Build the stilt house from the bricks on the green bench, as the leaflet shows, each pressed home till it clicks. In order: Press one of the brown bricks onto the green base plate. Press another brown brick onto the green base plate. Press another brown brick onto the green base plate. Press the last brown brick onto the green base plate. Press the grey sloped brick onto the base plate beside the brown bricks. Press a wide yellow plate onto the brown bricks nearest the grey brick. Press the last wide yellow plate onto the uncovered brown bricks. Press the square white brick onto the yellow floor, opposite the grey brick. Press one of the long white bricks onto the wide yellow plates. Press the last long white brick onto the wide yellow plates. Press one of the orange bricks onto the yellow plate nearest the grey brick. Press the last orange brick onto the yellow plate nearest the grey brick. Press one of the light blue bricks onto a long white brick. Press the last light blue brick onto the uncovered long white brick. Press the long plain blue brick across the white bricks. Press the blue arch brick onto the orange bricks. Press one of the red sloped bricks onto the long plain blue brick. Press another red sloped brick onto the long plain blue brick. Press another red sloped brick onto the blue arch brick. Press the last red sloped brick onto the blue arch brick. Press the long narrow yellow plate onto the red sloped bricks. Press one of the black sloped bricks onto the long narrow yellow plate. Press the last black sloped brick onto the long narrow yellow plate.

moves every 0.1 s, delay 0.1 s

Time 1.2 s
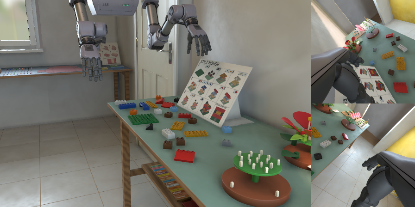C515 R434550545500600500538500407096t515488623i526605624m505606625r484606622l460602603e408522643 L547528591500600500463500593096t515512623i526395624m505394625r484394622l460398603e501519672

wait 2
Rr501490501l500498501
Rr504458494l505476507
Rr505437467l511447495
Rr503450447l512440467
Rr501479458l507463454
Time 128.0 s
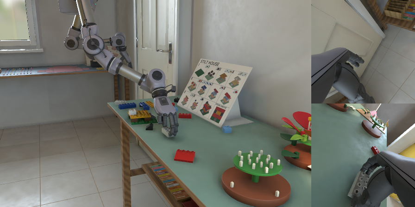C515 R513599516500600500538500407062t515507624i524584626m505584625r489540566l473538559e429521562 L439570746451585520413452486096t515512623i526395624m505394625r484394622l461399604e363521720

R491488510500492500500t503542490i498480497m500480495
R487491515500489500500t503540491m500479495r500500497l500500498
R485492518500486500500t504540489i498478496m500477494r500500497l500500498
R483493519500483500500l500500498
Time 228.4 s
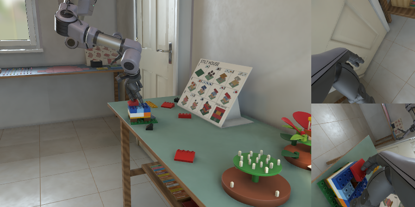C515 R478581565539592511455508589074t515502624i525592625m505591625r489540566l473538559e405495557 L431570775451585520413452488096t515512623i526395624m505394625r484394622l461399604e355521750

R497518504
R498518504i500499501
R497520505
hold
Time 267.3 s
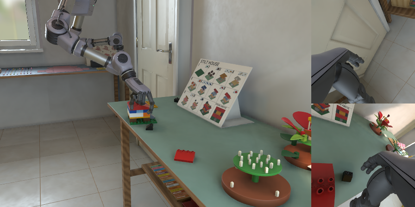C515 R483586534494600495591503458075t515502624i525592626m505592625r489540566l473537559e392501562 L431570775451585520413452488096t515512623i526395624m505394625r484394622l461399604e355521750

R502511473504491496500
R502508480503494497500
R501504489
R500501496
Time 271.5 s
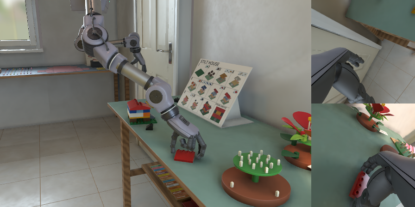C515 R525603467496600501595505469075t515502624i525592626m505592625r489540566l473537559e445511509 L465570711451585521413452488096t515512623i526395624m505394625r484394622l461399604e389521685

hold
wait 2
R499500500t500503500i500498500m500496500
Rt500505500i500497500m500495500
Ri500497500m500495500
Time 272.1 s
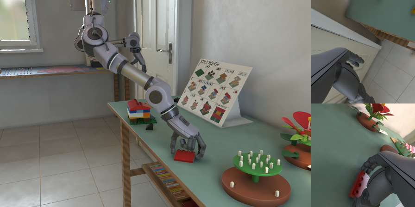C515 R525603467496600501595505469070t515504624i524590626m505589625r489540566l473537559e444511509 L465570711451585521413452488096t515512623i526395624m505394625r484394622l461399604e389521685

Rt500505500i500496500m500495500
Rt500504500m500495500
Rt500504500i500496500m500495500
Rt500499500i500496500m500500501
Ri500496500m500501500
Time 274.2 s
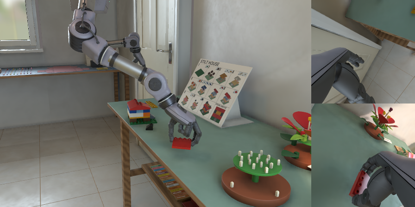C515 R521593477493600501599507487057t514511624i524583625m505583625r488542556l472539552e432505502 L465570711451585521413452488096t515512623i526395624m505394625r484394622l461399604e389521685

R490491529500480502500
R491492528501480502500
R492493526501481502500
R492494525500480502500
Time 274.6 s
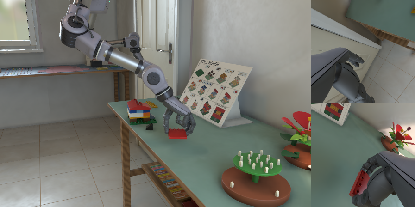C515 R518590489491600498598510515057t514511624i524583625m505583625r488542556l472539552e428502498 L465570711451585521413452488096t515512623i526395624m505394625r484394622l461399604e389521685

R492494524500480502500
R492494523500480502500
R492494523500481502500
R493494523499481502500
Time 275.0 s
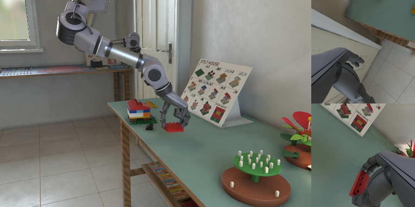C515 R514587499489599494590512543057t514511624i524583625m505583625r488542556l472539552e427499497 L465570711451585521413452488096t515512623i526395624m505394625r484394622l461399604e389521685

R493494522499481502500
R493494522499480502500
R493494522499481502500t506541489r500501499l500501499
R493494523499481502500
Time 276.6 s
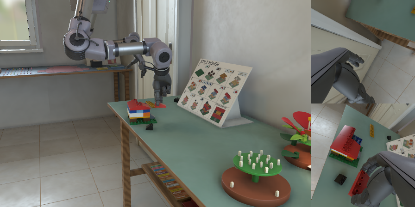C515 R501576540502597476498524597057t516510624i524583625m505582625r488543555l472540551e425517519 L465570711451585521413452488096t515512623i526395624m505394625r484394622l461399604e389521685

R490493526498486501500t502541489
R492495523499490500500
R495496516499494500500
hold
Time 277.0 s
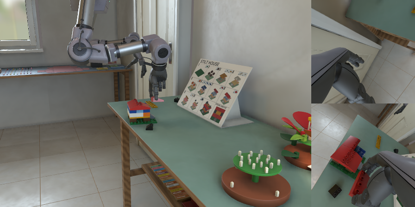C515 R498574550506597475483526595057t515510624i524582625m505583625r488543555l472540551e424524533 L465570711451585521413452488096t515512623i526395624m505394625r484394622l461399604e389521685

R499500501
hold
hold
R500500500
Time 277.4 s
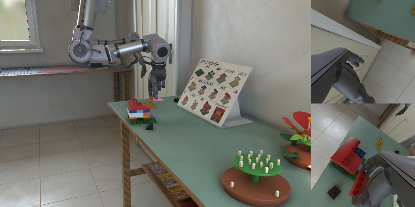C515 R498574550505597474482526595057t515510624i524582625m505583625r488543555l472540551e424524534 L465570711451585521413452488096t515512623i526395624m505394625r484394622l461399604e389521685

B499501500
B496509500
B490521501
B484535501
B479545501
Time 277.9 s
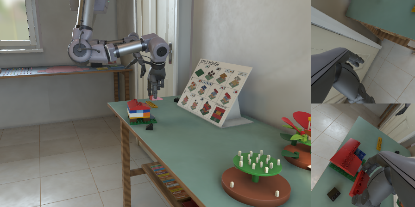C515 R495574555505597474482526595057t515510624i524582625m505583625r488543555l472540551e420524541 L462570716451585521413452488096t515512623i526395624m505394625r484394622l461399604e384521693

B477550501
B479548501
B482540501
B488527501
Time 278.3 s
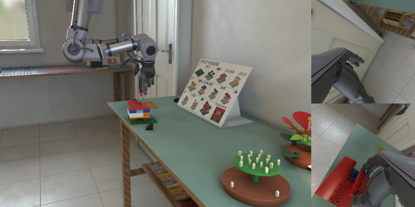C515 R483574575505597475482526595057t515510624i524582625m505583625r488543555l472540551e409524560 L450570736451585521413452488096t515512623i526395624m505394625r484394622l461399604e373521712

B494512501
hold
hold
hold
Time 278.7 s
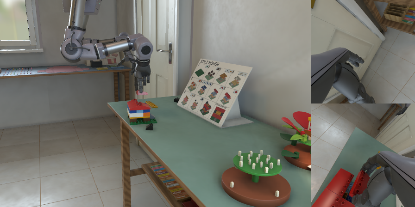C515 R481574579506596474482526595057t515510624i524582625m505583625r488543555l472540551e407524563 L447570740451585520413452488096t515512623i526395624m505394625r484394622l461399604e371521714

hold
hold
hold
R500505499
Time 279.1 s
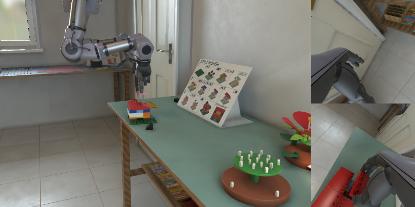C515 R481574579505597474482526595057t515510624i524582625m505583625r488543555l472540551e407524563 L447570740451585520413452487096t515512623i526395624m505394625r484394622l461399604e371521714

R500509498
R500511498
R500511499
R500507500
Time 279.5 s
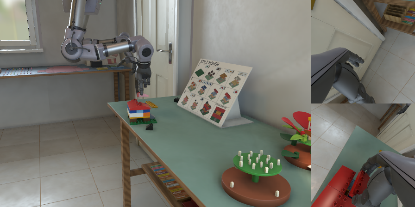C515 R481578579505597475482526595057t515510624i524582625m505583625r488543555l472540551e407524564 L447570740451585520413452487096t515512623i526395624m505394625r484394622l461399604e371521714

Rt505542489i498479497
hold
R500500500
R500501500
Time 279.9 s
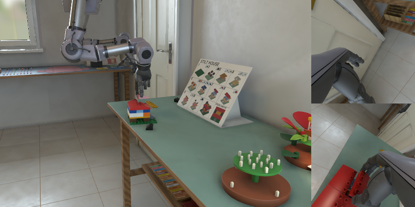C515 R481579579505597475482526595057t515510624i524583625m505582625r488543555l472540551e407525564 L447570740451585520413452487096t515512623i526395624m505394625r484394622l461399604e371521714

R500505501
R500509502501498500500
R500510503
R500509501
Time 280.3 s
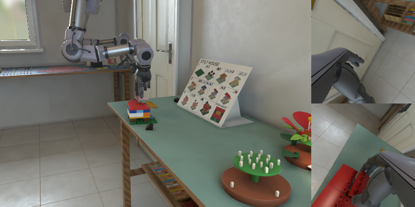C515 R481581579506597475480525595057t515510624i524583625m505582625r488543555l472540551e407525566 L447570740451585520413452487096t515512623i526395624m505394625r484394622l461399604e371521714

R499506498
R498504496
R498502497
R499502499
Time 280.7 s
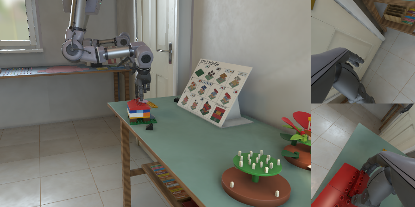C515 R481584578506597475480525595057t515510624i524583625m505582625r488543555l472540551e407525565 L447570740451585520413452487096t515512623i526395624m505394625r484394622l461399604e371521714

R499503500
R499504500
R499504500500500501500
hold
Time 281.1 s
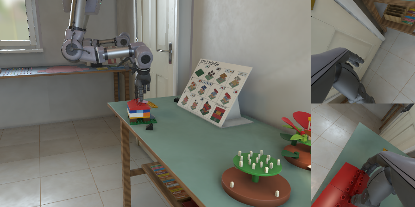C515 R481584578506597475480526594057t516510624i524582625m505582625r488543555l472540551e407525566 L447570740451585520413452487096t515512623i526395624m505394625r484394622l461399604e371521714

hold
hold
R499502500t501522497i499489499m500489498
R500500500t501500500i500499500m500499500
Rt500499500i500501500m500501500
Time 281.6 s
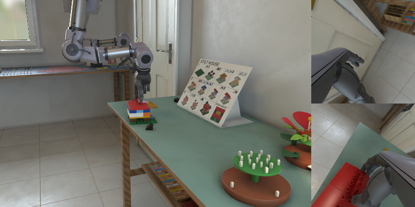C515 R481584578506596474480526594058t515509624i524583625m505583625r488543555l472540551e407525566 L447570740451585520413452487096t515512623i526395624m505394625r484394622l461399604e371521714

hold
Rt500501500i500501500m500501500
Rt500501500i500501500m500501500
Rt500496500i500505500m500505500r500500501
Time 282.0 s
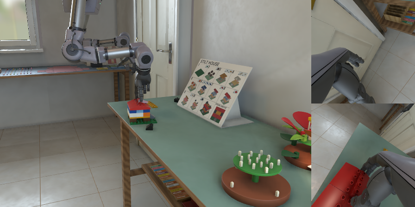C515 R481584578505597475480526595062t516507624i524584625m505584625r488543555l472540551e407525566 L447570740451585520413452487096t515512623i526395624m505394625r484394622l461399604e371521714

Rt500492500i501508500m500508500r500498505l500499504
Rt500493500i501508500m500508500r500497506l501497505
R500500499t500498500i500503500m500503500r500498507l501498506
Rt499501500r500499505l500499504
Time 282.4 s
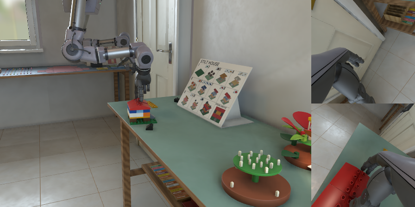C515 R481584578505597475480525595077t516500624i525593625m505592625r489540561l473538555e407525566 L447570740451585520413452487096t515512623i526395624m505394625r484394622l461399604e371521714

Rt499502500i500498500m500498500r500500504l500500503
Rl500500502
Rt500501500
R500496501l500500501
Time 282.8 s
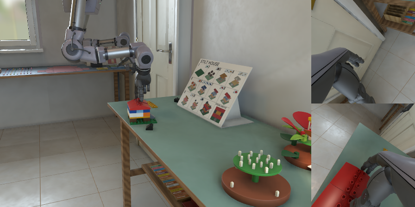C515 R481584578505597475480525595074t515502624i525591625m505591625r489540565l473538559e407525565 L447570740451585520413452487096t515512623i526395624m505394625r484394622l461399604e371521714

R500489503
R500486503500501501500
R500487501500502503500
R501491497500504504500
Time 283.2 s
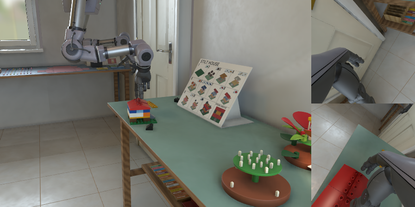C515 R480580579504597475481525595074t515502624i525591625m505591625r489540566l473538559e408525564 L447570740451585520413452487096t515512623i526395624m505394625r484394622l461399604e371521714

R502493494500505505500
R503495491501506507500
R504496489501507510500
R504497486502509512500
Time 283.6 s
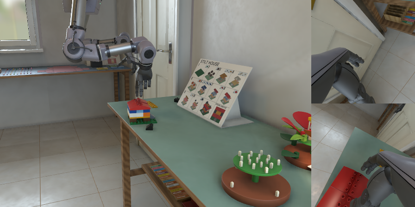C515 R481577576494597476486523596074t515502624i525591625m505591625r489540566l473538559e412523558 L447570740451585520413452487096t515512623i526395624m505394625r484394622l461399604e371521714

R505498485502511513500
R505499484502511513500
R505499485503510512500
R504500487503508510500
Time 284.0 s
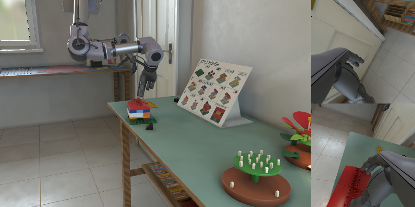C515 R482576570472594482497518598074t515502624i525591625m505591625r489540566l473538559e421519550 L447570740451585520413452487096t515512623i526395624m505394625r484394622l461399604e371521714

R503502488502506507500
R502504492501505505500
R501507495501503503500
R500509498501501502500
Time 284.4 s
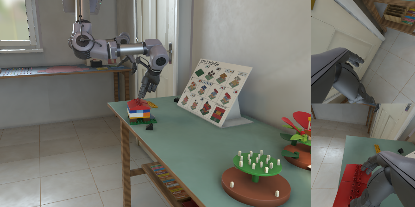C515 R483577566461591488504515599074t515502624i525591625m505591625r489540566l473538559e424518547 L447570740451585520413452487096t515512623i526395624m505394625r484394622l461399604e371521714

R500510499
R499510500
R496511500
R493514499m500501501
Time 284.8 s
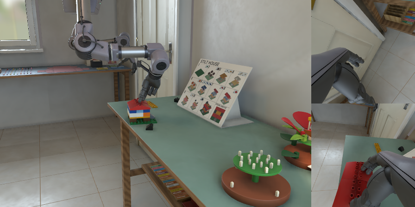C515 R483580566461591489504513599073t515502624i525591625m505589624r489540566l473538559e425519549 L447570740451585520413453487096t515512623i526395624m505394625r484394622l461399604e371521714

R491517499
R489517499m500502502
R489518499m500504503
R488518499
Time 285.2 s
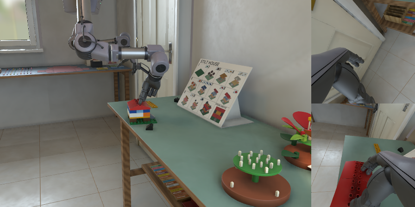C515 R483582566462592493504510599072t515502624i524590625m505588623r489540566l473538559e425518549 L448570740451585520413453488096t515512623i526395624m505394625r484394622l461399604e371521714

R488518499m500505504
R490514499i500502500m500506504
R493508499
R495500498i500503501m500507505
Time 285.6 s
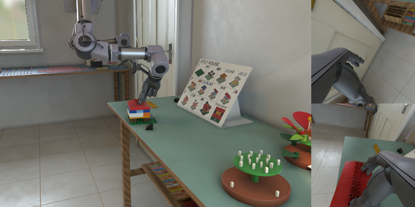C515 R483582566462592494504509600072t515502624i524589625m505588623r489540566l473538559e425518548 L448570740451585520413453488096t515512623i526395624m505394625r484394622l461399604e371521714

R498492498
R499490499495500501500i500500501m500507503
R501493501i500498500m500501500
Rm500497498
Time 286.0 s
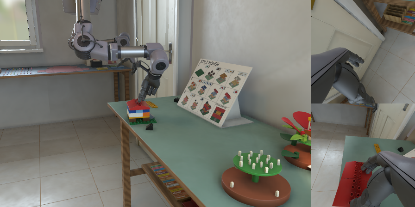C515 R482579566461591489505514599076t515502624i525592626m505596628r489540566l473538559e425518547 L447570740451585520413452487096t515512623i526395624m505394625r484394622l461399604e371521714

Ri500499499m500496497
Rm500497498
Ri500501500m500498499
Rt500497501i500505501m500485496
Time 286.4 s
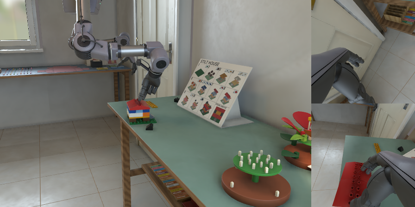C515 R483578566461591488505515599074t515502624i524591625m505591625r489540566l473538559e425518548 L447570740451585520413452487096t515512623i526395624m505394625r484394622l461399604e371521714

Rt500491500i501509500m500465482
Rt500488499i501511499m500459463
Rt501489498i501509499m500470455
hold
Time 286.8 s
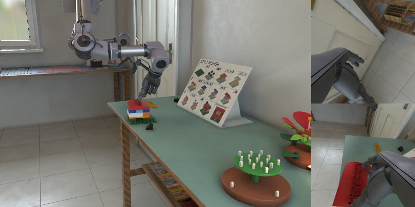C515 R483578566461591488504515599070t515490624i526603625m505547589r489540566l473538559e425518548 L447570740451585520413452487096t515512623i526395624m505394625r484394622l461399604e371521714

Rt500498499
hold
Rm500500499
R500499500
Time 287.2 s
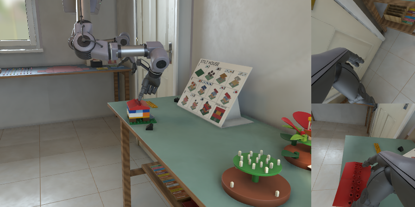C515 R483578566461591488504515599071t515488623i526605625m505543575r489540566l473538559e425518548 L447570740451585520413452487096t515512623i526395624m505394625r484394622l461399604e371521714

R502495500500501500500
R504492502500503499500t500508502i499495501
R510495504501506498500t500511502i499492501
R515500507501509497500t500513501i499490500
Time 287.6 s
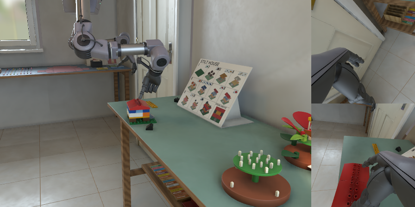C515 R485576566461592490509514599062t515494624i525599626m505543574r489540566l473538559e425517546 L447570740451585520413452487096t515512623i526395624m505394625r484394622l461399604e371521714

R519503509501512496500t500512497i499490500
R520505510501515495500t500510492i499490496
R520506509501517494500t500510488i499490491
R519506509500518494500t500509487i499490487
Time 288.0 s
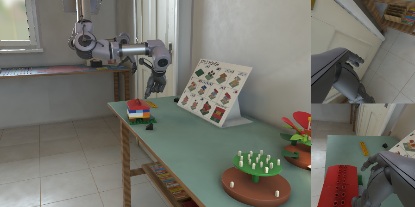C515 R493578570467594499530512595039t515510617i524585621m505543574r489540566l473538559e426518547 L447570740451585520413452487096t515512623i526395624m505394625r484394622l461399604e371521714

R518506509500518494500t500504493i499491488
R517506509500518494500t500504496i500496494
R516506508499518494500t500501499i500501500
R516506508499517493500t501506498i500496500m500500498r500500499l500500499
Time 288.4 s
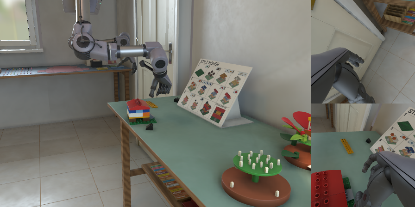C515 R501581574475597506555509583029t515516609i524577611m505543574r489540566l473538559e423519549 L447570740451585520413452487096t515512623i526395624m505394625r484394622l461399604e371521714

R516506509498517493500t500500499i500499499m500501500r500500501l500499500
R515506508498518494500t500503499i500496497m500501500r500500501l500499500
R515506509498518495500t500499500i500501499m500500501l500500501
R516507508497518495500
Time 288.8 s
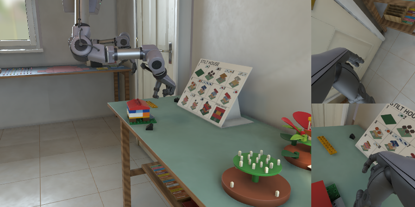C515 R508583578485598509575506566026t516518608i523574609m505544574r489540566l473537559e419522556 L447570740451585520413452487096t515512623i526395624m505394625r484394622l461399604e371521714

R517507509496518494500
R517507510496517495500
R518508510496517495500
R520508511495517495500
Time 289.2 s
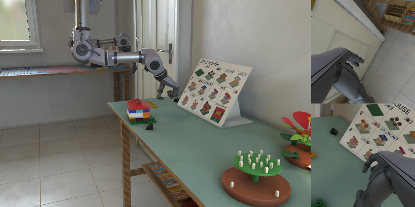C515 R516586581494600506590503543027t516517608i524576610m505544574r489540566l473537560e419527569 L447570740451585520413452487096t515512623i526395624m505394625r484394622l461399604e371521714

R520507511495516496500
R519507511496514497500
R517506510497511498500
R513505508497508498500
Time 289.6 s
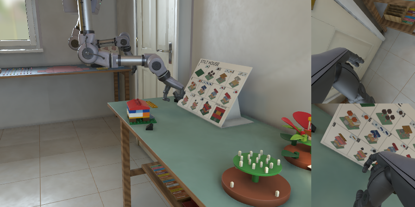C515 R525589585499600502597501524027t516517608i524576610m505544574r489540566l473537560e422529582 L447570740451585520413452487096t515512623i526395624m505394625r484394622l461399604e371521714

R508503504
hold
hold
hold
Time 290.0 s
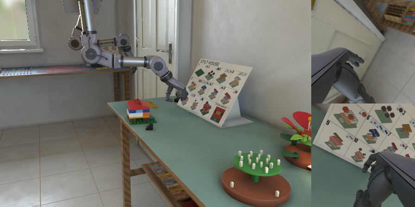C515 R527590586500600500598500521027t516517608i524576610m505544574r489540566l473537560e424529585 L447570740451585520413452487096t515512623i526395624m505394625r484394622l461399604e371521714

hold
B496507500
B488518500
B480530500
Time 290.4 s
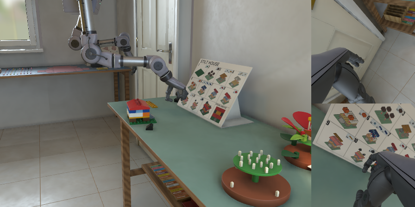C515 R525590588500600499598500521027t516517608i524576610m505544574r489540566l473537560e421529587 L446570742451585520413453488096t515512623i526395624m505394625r484394622l461399604e369521717

B474540500
B469548500
B466552499
B466553499
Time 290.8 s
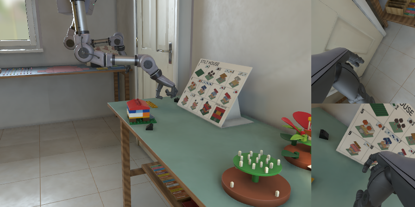C515 R510590606500600500598500521027t516517608i524576610m505544574r489540566l473537560e407529605 L431570760451585520413452488096t515512623i526395624m505394625r484394622l461399604e355521734

B468550500
B471544500
R501499499 B477535500
B484526500
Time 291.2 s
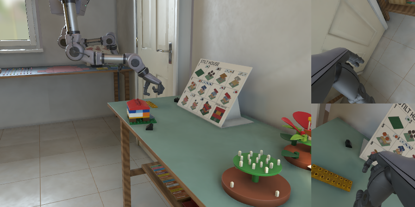C515 R495590624500600500598500521027t516517608i524576610m505544574r489540566l473537560e392529623 L415570779451585520413452488096t515512623i526395624m505394625r484394622l461399604e340521752

B491514500
hold
hold
hold
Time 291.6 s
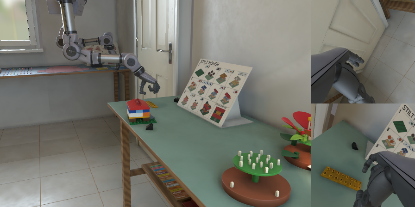C515 R493590627500600500598500521027t516517608i524576610m505544574r489540566l473537560e390529626 L413570781451585520413452488096t515512623i526395624m505394625r484394622l461399604e337521756

hold
hold
R500500500
hold
